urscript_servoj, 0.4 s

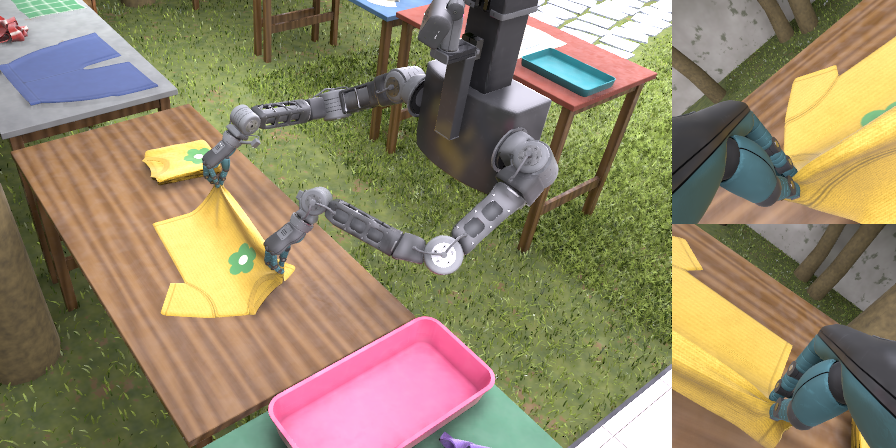R joints 7 55 1 96 48 -64 12, 549 -507 116, 0 0 -100, 99 -10 0, 0, tips 15 39 125, 22 52 126, 3 50 125, -13 47 121. L joints 51 2 -61 79 14 -81 53, 592 -87 115, 1 0 -100, -99 11 0, 0, tips 16 -36 126, 21 -51 126, 8 -51 126, -12 -47 122. Torso joints 351. Base. Camera 1296 1011 1335, -49 -60 -63, -80 59 6
servoj([0.1215, 0.9526, 0.0096, 1.6749, 0.8384, -1.1212, 0.2017]) # right
rq_move(255) # right
set_thumb([0.015, 0.039, 0.125]) # right
set_index([0.022, 0.052, 0.126]) # right
set_middle([0.003, 0.050, 0.125]) # right
set_ring([-0.013, 0.047, 0.121]) # right
servoj([0.8819, 0.0288, -1.0579, 1.3745, 0.2520, -1.4148, 0.9287]) # left
rq_move(255) # left
set_thumb([0.016, -0.036, 0.126]) # left
set_index([0.021, -0.051, 0.126]) # left
set_middle([0.008, -0.051, 0.126]) # left
set_ring([-0.012, -0.047, 0.122]) # left
set_torso([0.351])
set_base([0.000, 0.000, 0.0000])

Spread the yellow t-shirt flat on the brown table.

servoj([0.1129, 0.9646, 0.0250, 1.7045, 0.8446, -1.1431, 0.2172]) # right
set_thumb([0.022, 0.083, 0.099]) # right
set_index([0.018, 0.024, 0.111]) # right
set_middle([0.005, 0.037, 0.118]) # right
set_ring([-0.012, 0.048, 0.122]) # right
servoj([0.8833, 0.0412, -1.0493, 1.4145, 0.2583, -1.4462, 0.9268]) # left
set_thumb([0.021, -0.083, 0.099]) # left
set_index([0.018, -0.024, 0.112]) # left
set_middle([0.005, -0.038, 0.117]) # left
set_ring([-0.012, -0.048, 0.122]) # left
